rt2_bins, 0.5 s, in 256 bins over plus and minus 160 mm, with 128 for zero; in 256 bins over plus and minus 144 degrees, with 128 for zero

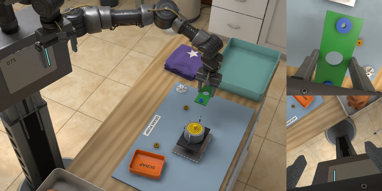R 314 38 1473, 0 0 -100, 0 -100 0, 110. L 504 647 1016, 0 0 -100, -95 -31 0, 55. Base. Camera 1213 -418 2281, -51 47 -72, 69 73 -1

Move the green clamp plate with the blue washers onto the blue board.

0 128 128 128 128 128 128 0 122 140 97 128 128 128 151 128 128 128
